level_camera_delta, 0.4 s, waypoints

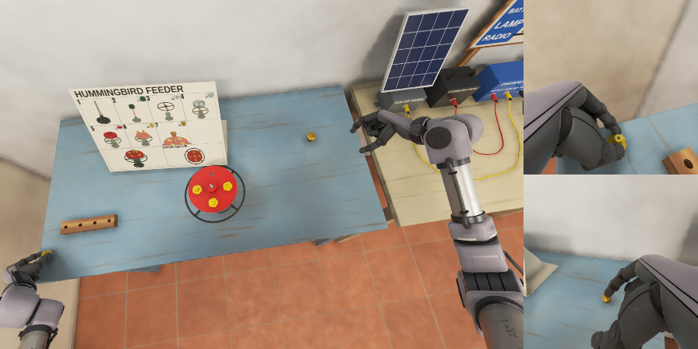R 275 627 349, -60 78 -17, -15 11 98, 32, tips 15 14 125, 23 78 126, 5 44 74, -11 40 66, -27 38 59. L -680 826 48, 4 77 64, 99 -13 9, 4, tips 15 -31 125, 21 -57 126, 5 -43 74, -11 -40 66, -27 -38 59. Base. Camera 855, 0 93 36, 100 0 0

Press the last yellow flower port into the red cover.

R500500500t500499500i500500500m500500500r500501500l500500500 L499488500500500500497t502485495i499514494m500500495r500500495l500500497 B500500500
